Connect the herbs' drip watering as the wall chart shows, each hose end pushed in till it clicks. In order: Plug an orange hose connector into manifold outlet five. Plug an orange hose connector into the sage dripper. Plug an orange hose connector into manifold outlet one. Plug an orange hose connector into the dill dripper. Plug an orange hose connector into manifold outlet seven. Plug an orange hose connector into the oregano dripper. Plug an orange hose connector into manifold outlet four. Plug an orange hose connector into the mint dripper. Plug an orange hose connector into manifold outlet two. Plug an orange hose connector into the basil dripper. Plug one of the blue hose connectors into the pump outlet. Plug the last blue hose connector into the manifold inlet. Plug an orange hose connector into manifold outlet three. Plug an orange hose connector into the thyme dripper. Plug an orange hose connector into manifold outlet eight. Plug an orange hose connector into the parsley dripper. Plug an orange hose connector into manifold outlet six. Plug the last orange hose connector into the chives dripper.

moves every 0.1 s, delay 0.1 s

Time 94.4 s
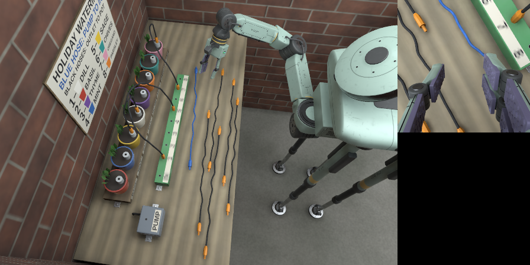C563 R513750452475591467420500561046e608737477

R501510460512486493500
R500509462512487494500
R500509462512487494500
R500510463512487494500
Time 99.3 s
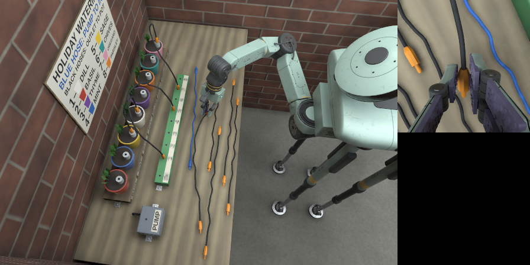C563 R511764410481595476421500561014e595730472

R492493493491515508500
R491494493491515509500
R490495492492514510500
R489496492493514510500
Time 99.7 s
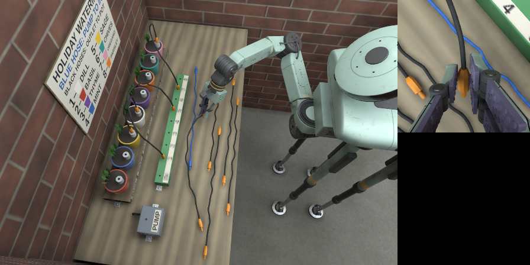C563 R508761407465589470436500576014e602731474

R489496491493514510500
R488496492493515511500
R489495492494514511500
R489496492495514511500e506496499
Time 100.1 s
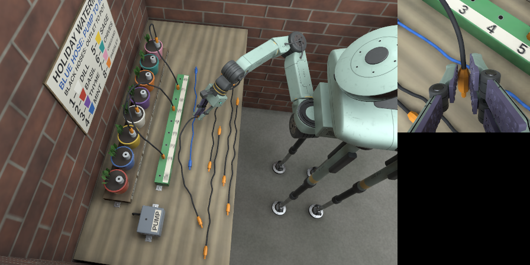C563 R503760403446579471453500588014e607729474

R489496492496514512500e499502500
R489496492496515512500e492507501
R489495492497515512500e486507501
R488496493498515512500e485499498
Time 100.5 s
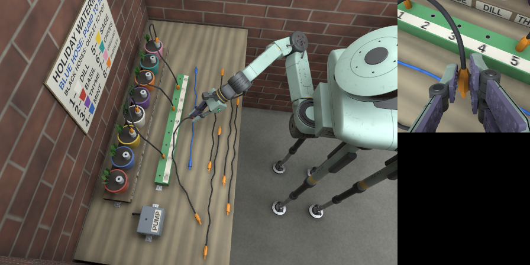C563 R498758400428567480473500596014e606729474

R487497494498515512500e481497496
R487498496498515512500e473507497
R486499497499515513500e468509496
R484500499500515513500e467503492
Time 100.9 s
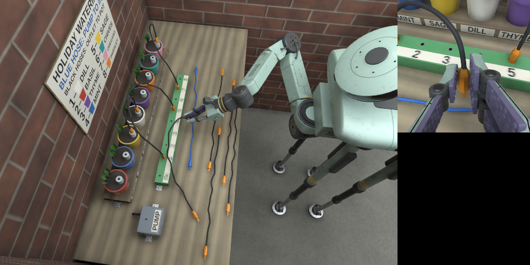C563 R492757397414551497497500600014e594732473

R483500501501514512500e468497488
R482502503502514512500e466496485
R481504506502515512500e464497483
R480504507502515512500e464498481
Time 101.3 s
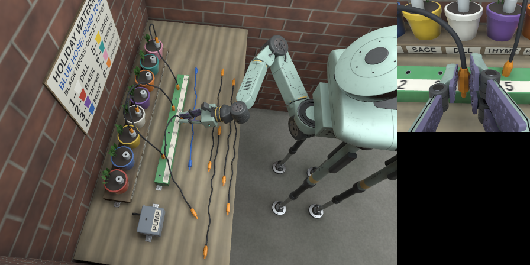C563 R484757398407534517518500598014e580731467

R480505508503514511500
R481506509504513510500
R485505508503510508500
R491503505502507505500
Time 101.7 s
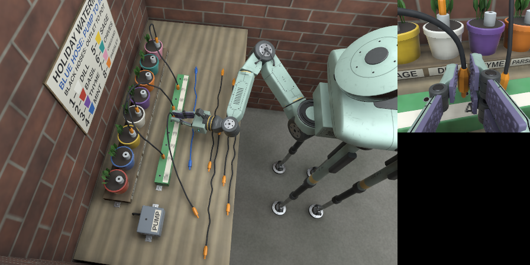C563 R476759401408518536537500593014e567731460

R496501503
hold
R500500501500500500500
hold
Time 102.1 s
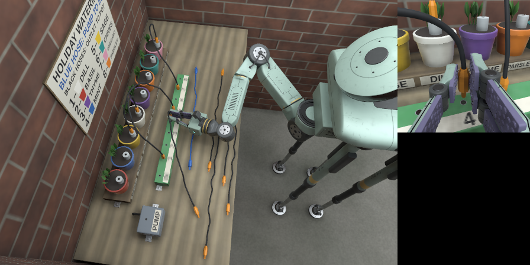C563 R475760402410515540541500591014e565732459

hold
hold
hold
hold
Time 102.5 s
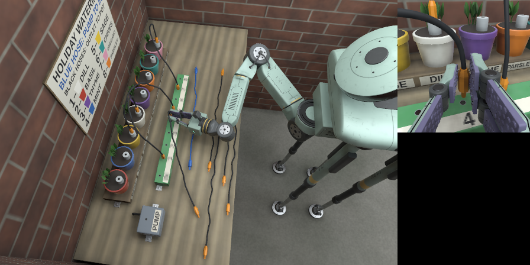C563 R474760402410515540541500591014e565732459

hold
hold
hold
hold
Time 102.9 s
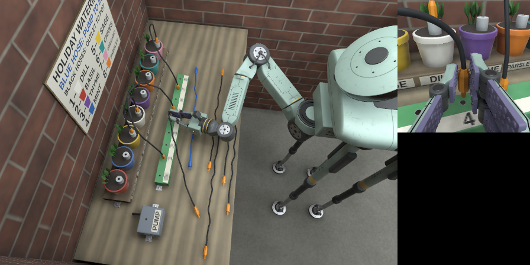C563 R474760402410515540541500591014e565732459

R500501500
R500504499
R499506499501500501500
R499507499
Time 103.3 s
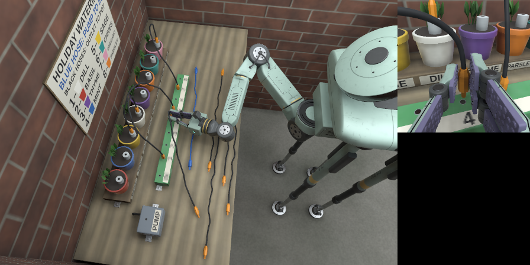C563 R474761402410515540541500591014e564733458

R500507499
R501507500
R500508500
R500511500
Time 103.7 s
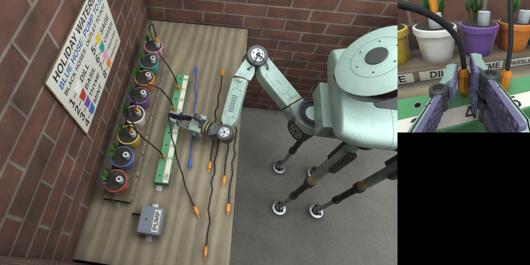C563 R474763402410513540541499591014e564734458

R499513500
R499512500499500499500
R498513500499500497500e499502501
R498512501498500495500e501500501
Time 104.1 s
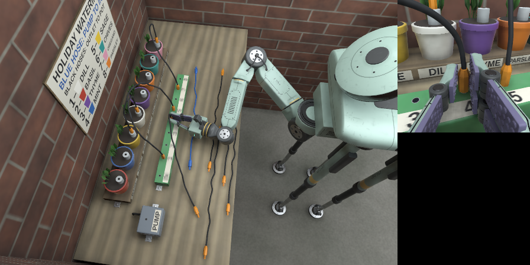C563 R475766402410512541541500591014e562735458

R498508501498500495500
R499504500499500498500
R500500500500500500500
R500499499
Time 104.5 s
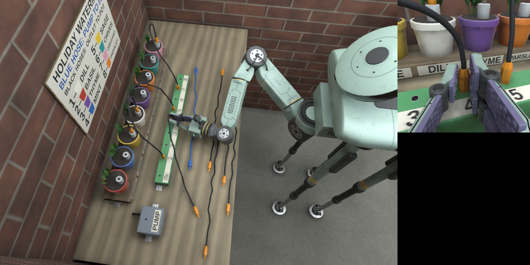C563 R474766402410514541541500591014e563735458

hold
hold
R500499500500499501514
hold
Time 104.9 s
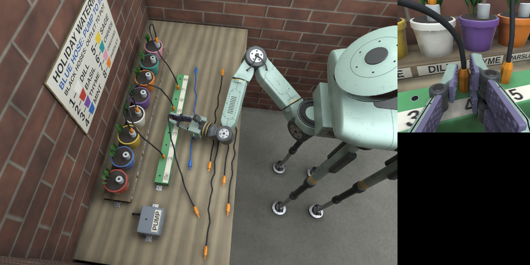C563 R474766402410514541541499591014e563735458

R500499500500500500500
hold
hold
hold
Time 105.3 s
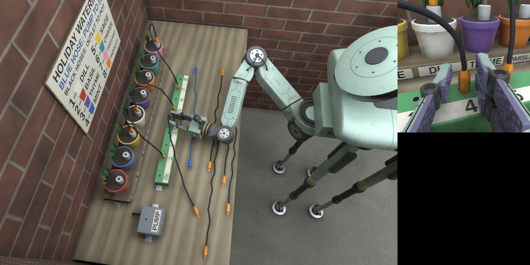C563 R474766402410514540541500591028e563735458

R505499498500500499500
R513496494499501497500
R522493490496502493500
R527492488494503488500
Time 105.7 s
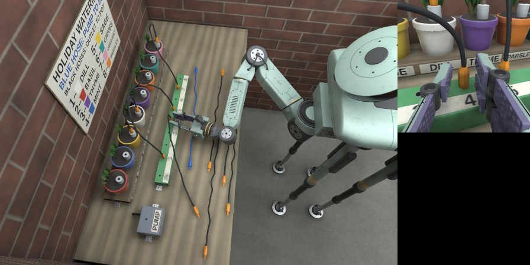C563 R478765400410517541542499591028e563734458

R528492488493505485500e497493495
R526493489492506483500e494495493
R521495488491506483518e491497491
R517496484491506483500e487495487
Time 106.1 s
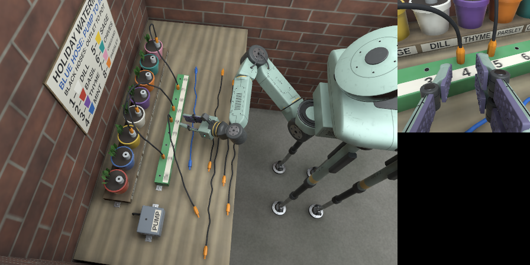C563 R491761395421544543548500588028e561732455

R514497479491506484500e488484481
R511497473490506484500e485483476
R509497469490507484500e482484472
R507499465490507485500e483482469
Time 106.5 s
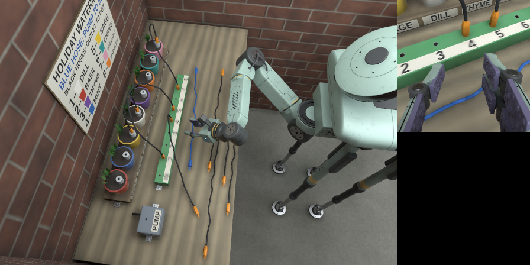C563 R495760386436564542555500584046e557727449

R505499462490507486500e481488468
R504499459489507486500
R502500456488508486500
R501501454488508487500
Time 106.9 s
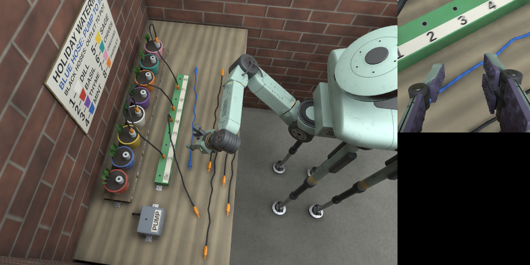C563 R497760366459584536565500576046e545723431

R501500453488508488500
R502500451488509488500e487495462
R501500451488509488500e490494463
R501499450487509489500
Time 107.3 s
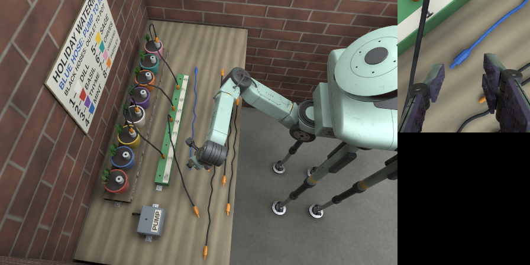C563 R498760348477594526573499568046e540723418

R501500449487510490500
R501500449487511492500
R500501450487511492500
R500503451486511492500
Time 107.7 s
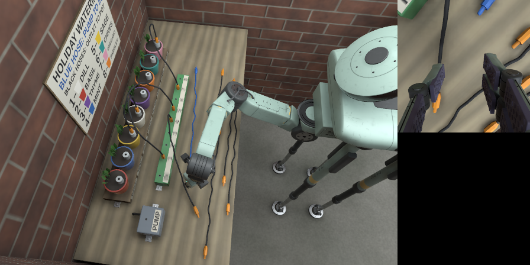C563 R498759326494599510583499556046e535725402

R500505457487511494500
R500508464487512495500
R500510475489510496500
R500510488492507497500
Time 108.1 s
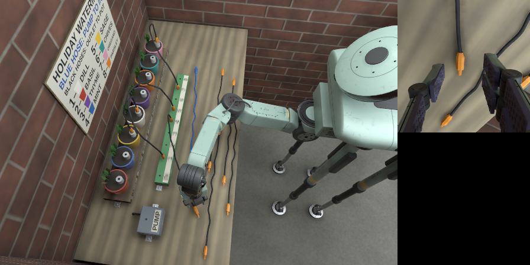C563 R498762309504600492591499541046e532729392

R500507496495504499500
hold
hold
R500500500500500500500
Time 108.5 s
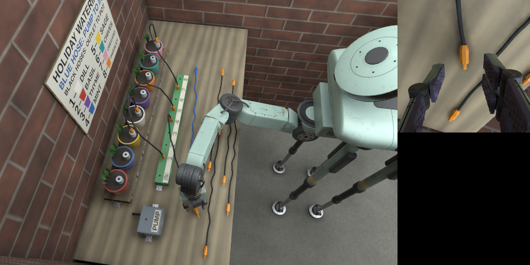C563 R498764307506599485593500536046e531732393

hold
R500504501500500500482
R499510502501499500500
R498517504e497511504
R499523504501498501500e496515507
R499524503e496514506
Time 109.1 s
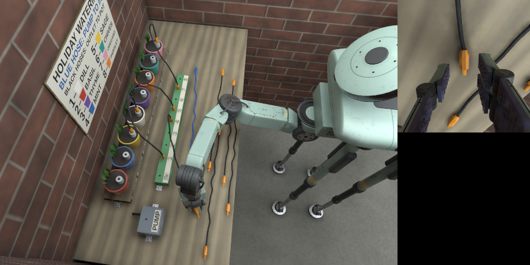C563 R498770308506599487593500537028e530736395

R499520502e498508506
R499514501e499505504
R500509501e498506501
R500506500500499500500e499504500
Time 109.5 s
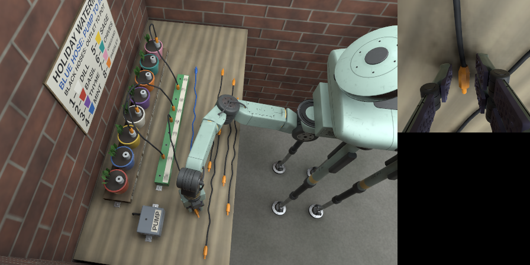C563 R498777309505599487592500538028e529740397

hold
hold
hold
R500500500500500500472
hold
